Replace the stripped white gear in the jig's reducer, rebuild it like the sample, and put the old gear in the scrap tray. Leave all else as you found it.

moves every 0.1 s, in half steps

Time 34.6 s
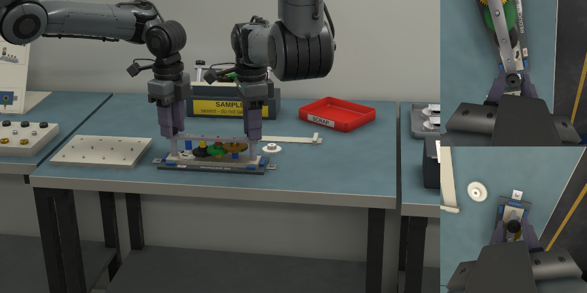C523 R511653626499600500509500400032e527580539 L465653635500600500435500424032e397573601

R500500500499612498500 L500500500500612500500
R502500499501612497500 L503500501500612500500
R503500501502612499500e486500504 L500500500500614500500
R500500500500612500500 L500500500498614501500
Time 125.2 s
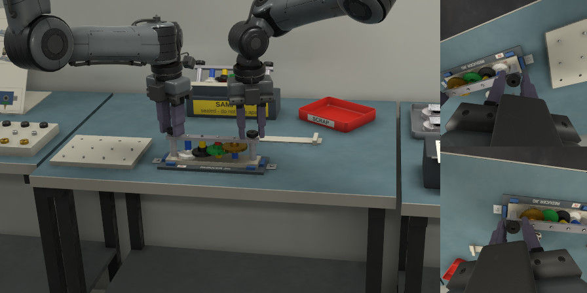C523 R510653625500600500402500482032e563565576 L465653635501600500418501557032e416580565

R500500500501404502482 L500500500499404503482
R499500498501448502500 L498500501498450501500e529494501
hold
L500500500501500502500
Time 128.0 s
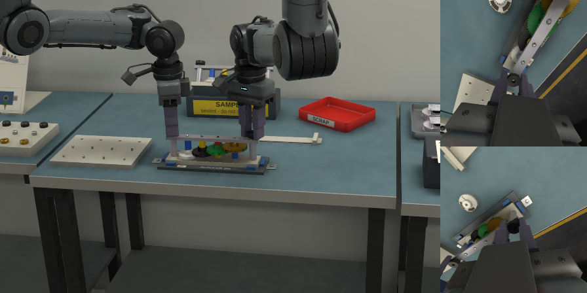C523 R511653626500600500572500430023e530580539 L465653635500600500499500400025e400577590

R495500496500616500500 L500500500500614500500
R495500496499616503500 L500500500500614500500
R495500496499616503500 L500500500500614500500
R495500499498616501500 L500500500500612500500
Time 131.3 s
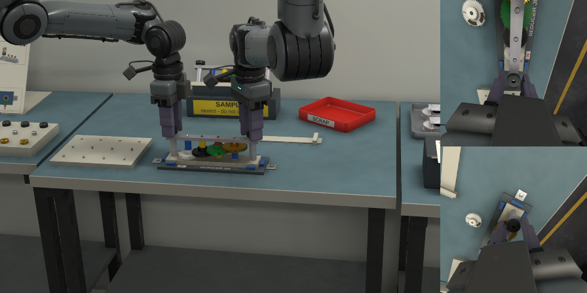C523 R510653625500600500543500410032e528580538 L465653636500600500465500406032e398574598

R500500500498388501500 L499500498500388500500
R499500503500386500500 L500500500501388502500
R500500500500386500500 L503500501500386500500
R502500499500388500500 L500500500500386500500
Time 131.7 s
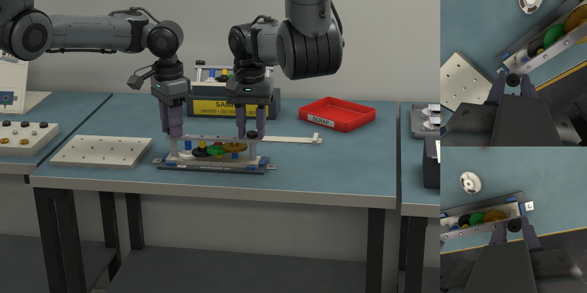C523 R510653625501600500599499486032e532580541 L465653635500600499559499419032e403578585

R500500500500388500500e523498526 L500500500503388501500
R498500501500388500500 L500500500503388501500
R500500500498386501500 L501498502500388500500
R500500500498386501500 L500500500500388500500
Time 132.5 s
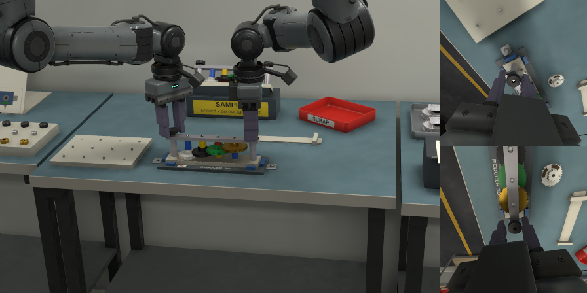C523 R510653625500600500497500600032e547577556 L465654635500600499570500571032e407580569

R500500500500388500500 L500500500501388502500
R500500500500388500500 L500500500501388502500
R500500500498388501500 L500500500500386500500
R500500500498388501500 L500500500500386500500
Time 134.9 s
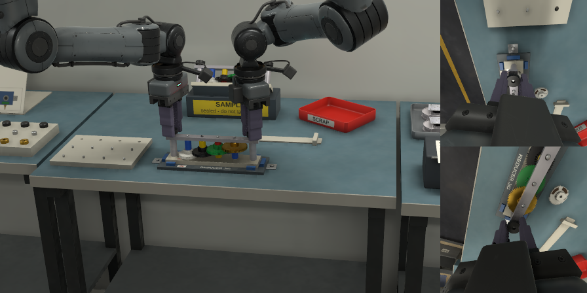C523 R510653626500600500474500596023e553573563 L465653635500600500552500585025e409580567

R497500499500616500500 L500500500500612500500
R497500499498616501500 L500500500500614500500e485500521
R497500499501616502500 L500500500500614500500
R497500499500616500500 L500500500500612500500
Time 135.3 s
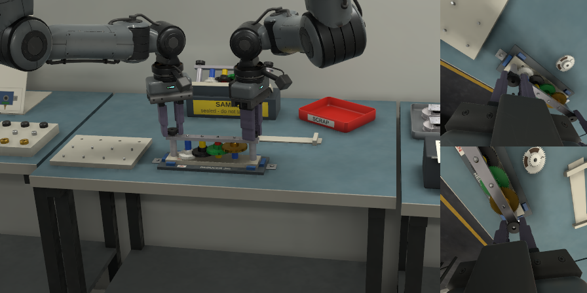C523 R510653626500600500556499583023e543578553 L465653635500600501599500515024e405580571

R499500498500618500500 L500500500500612500500
R498500497501618502500 L500500500498614501500
R498500497501616502500 L500500500500614500500
R496500498498616501500 L500500500500614500500e493492549
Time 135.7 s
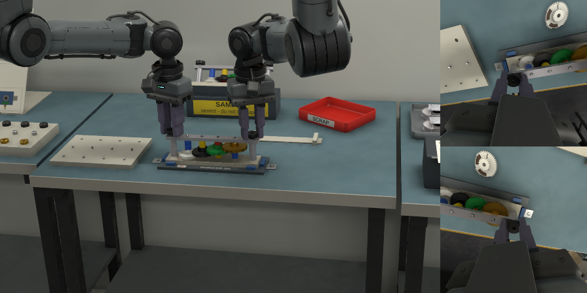C523 R510653626500600501599500510023e536580544 L465653635500600501575501434024e403579578

R496500498498618501500 L500500500497612499500
R496500498498618501500 L501500502499612498500
R496500498500616500500 L500500500500614500500
R496500498500616500500 L500500500500614500500
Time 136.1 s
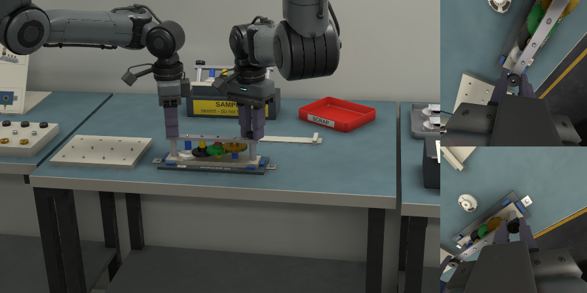C523 R510654626501600500572500430023e531580540 L465654635500600500498500400024e400577590

R496500498500616500500 L500500500500612500500
R496500498501616502500 L500500500500612500500
R496500498501616502500 L500500500500614500500
R496500498501616502500 L500500500500614500500
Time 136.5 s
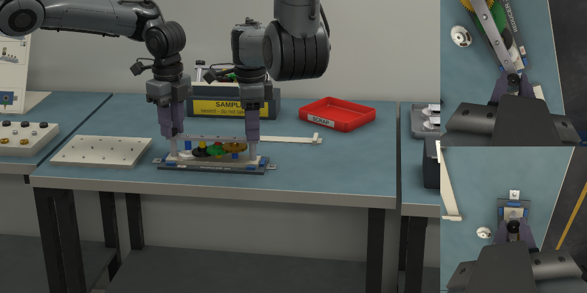C523 R510654626501600500494500400023e526580539 L465654635500600500423500437024e396571605

R496500498501618502500 L500500500500612500500
R496500498501618502500 L500500500500612500500
R496500498501616502500e471498511 L500500500500614500500
R497500499500616500500 L500500500500614500500
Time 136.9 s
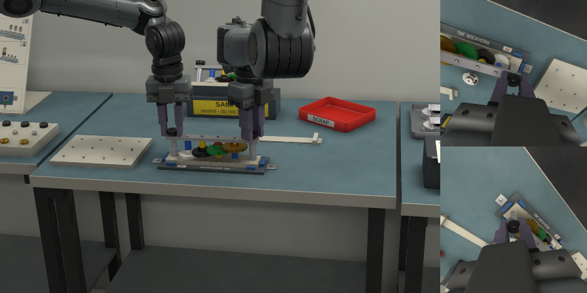C523 R510654625500600500419500441023e520580540 L465654635500600500402500518024e395564616

R497500499500616500500 L500500500500614500500
R497500499500616500500 L500500500500614500500
R497500499500598500500e457492517 L500500500500594500500e504478526
R497500499500554500500 L500500500500550500500
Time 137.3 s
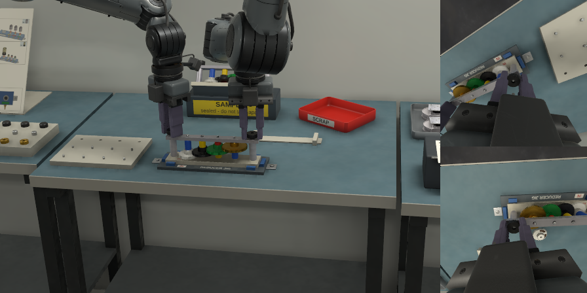C523 R510654625500600500401500511023e512578545 L465654635500600500440500580024e396558624

R497500499500518500500
L500500500500502500500
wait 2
R497500499500502500510 L500500500500500500510
R497500499500502500509 L500500500500500500508
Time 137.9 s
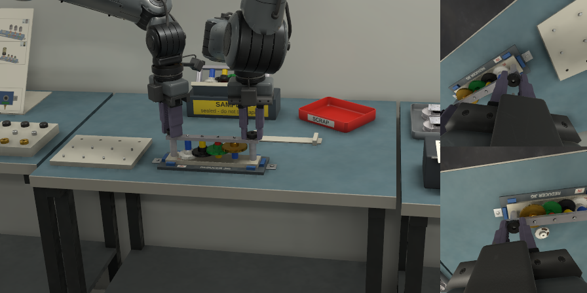C523 R510654625500600500401500515023e510578545 L465654635500600500442500582024e396558624

hold
hold
hold
hold
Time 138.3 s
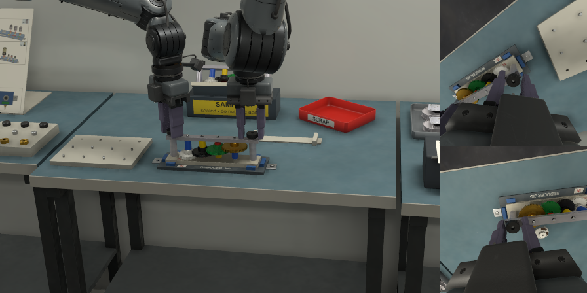C523 R510654626500600500401500515032e510578545 L465654635500600500442500582032e396558624

R501500497500482500500 L500500500500482500500
R499500498500438500500 L500500500500436500500
R502502499500402500500 L500500500500400500500
R502500499500388500500 L500500500500388500500
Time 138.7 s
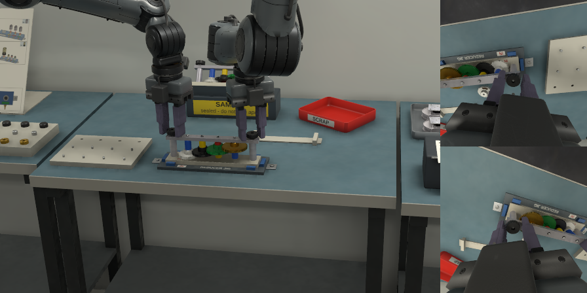C523 R510654625501600500407501463032e516579543 L465654635500600500409500541032e396561620

R500500500501386502500 L500500500500386500500
R500500500499386503500 L500500500500386500500
R500500500500386500500 L500500500500386500500e505532450
R500498500500388500500 L500502500500386500500
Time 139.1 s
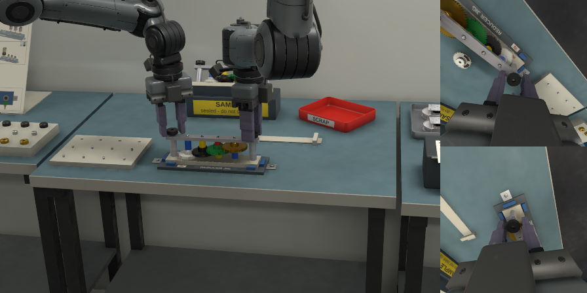C523 R510654625501600500469500405032e523580540 L465653636500600500410500456032e396567611

R499500498501388502500 L499502498501388502500
R500500500501388502500 L500500500501388502500
R501500502500388500500 L500500500500386500500
R499500503500386500500 L502500499500386500500
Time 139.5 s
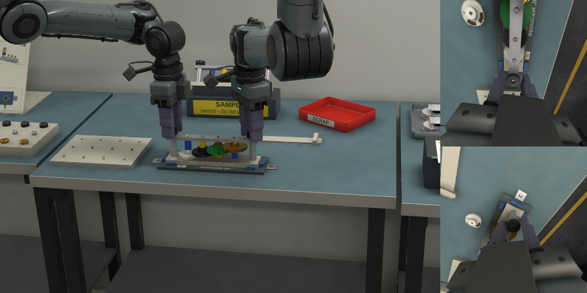C523 R510654625501600500553500415032e528580538 L465654635500600500476500403032e398573599

R500500500498388501500 L500500500500388500500
R500500500498388501500e522500513 L502500499500388500500
R498500501500386500500 L500500500501386502500
R502500499500388500500 L501500502501386502500
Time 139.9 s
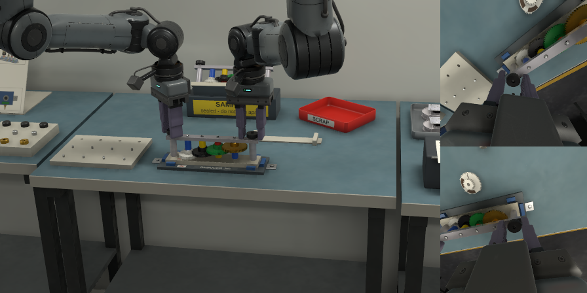C523 R510654625501600500599499486032e533580541 L465654635500600499559500419032e402578585

R499500498498388501500 L500500500502388499500
R500500500498388501500 L500500500502388499500
R499500503501386502500 L501498502501388502500
R500500500500386500500e535492542 L501498502501388502500
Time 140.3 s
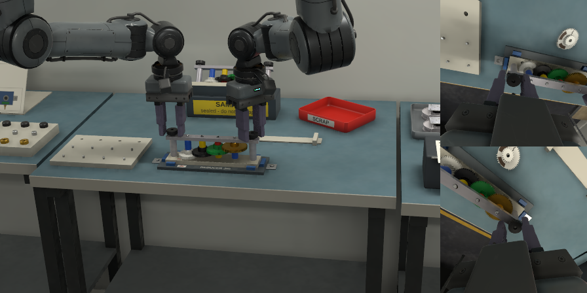C523 R510654625500600501575499566032e538579546 L465654635500600500600500492032e405580575

R500500500500388500500 L500500500502388499500
R498500501498388501500 L498502501502388499500
R500500500498388501500 L500500500500388500500
R501500502500388500500 L501500502500386500500
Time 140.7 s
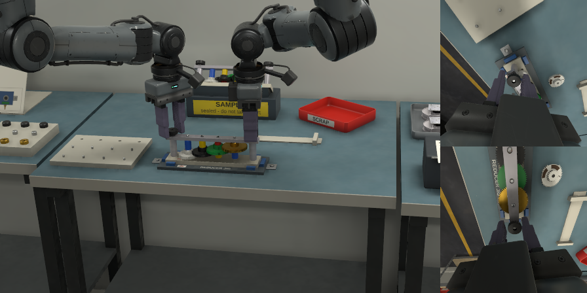C523 R510654626500600501498499600032e548576557 L465654635500600499570500571032e407580569

R502500499500386500500 L501500502501386502500
R499500498498386501500 L500500500501388502500
R500500500500388500500 L500500500500388500500
R500500500500388500500e530474538 L500500500500388500500
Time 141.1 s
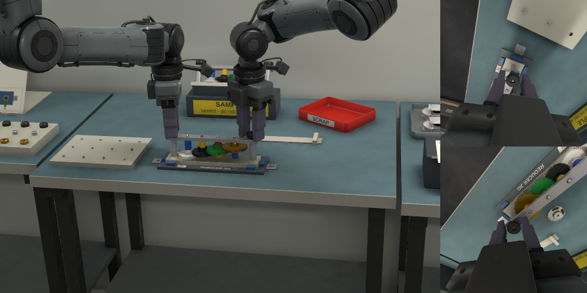C523 R510654625500600501422500563032e558570568 L465654636501600500491500600032e411580566

R500500500500388500500 L500500500501388502500e518498498
R498500501500386500500 L500500500501386502500
R498498501500386500500 L500500500500386500500
R502498499500388500500 L500500500500388500500
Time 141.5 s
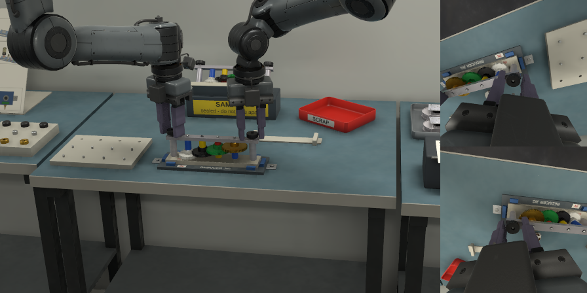C523 R510654625500600501402500481032e563564576 L465654635501600500418501557032e418579565

R500500500498406501482 L500500500501406502482e532496502
R500500500498450501500 L500500500499450503500
R498500501500486500500
L498500501500500500500
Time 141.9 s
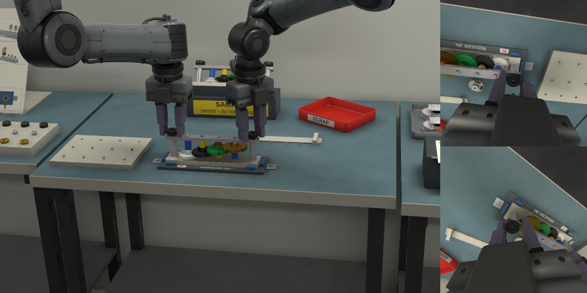C523 R510654625500600500414500450028e565560580 L465654635500600500404500527025e422579565

hold
L500500500
R496500498500518500500 L500500500500518500500
R496500498500562500500 L500500500500562500500
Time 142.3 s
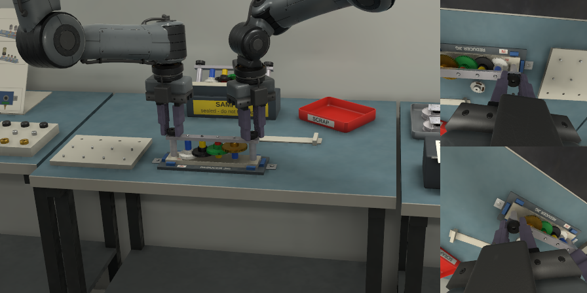C523 R510654625501600500408501460024e565561580 L465654635500600500408500538024e421579565

R496500498501598502500e483530464 L500500500500598500500
R496500500501612502500 L499500498500612500500
R496500500498614501500 L499500498500612500500
R497500499498616501500 L500500500499612498500
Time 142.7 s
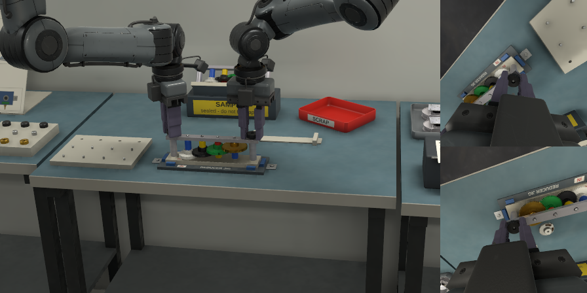C523 R510654625500600500409500541023e561567573 L465654635499600500467500594023e413580566

R497500499500616500500 L500500500499612498500
R497500499500616500500e463530455 L500500500499612498500
R497500499500614500500 L500500500499612498500
R497500499500614500500 L500500500500610500500
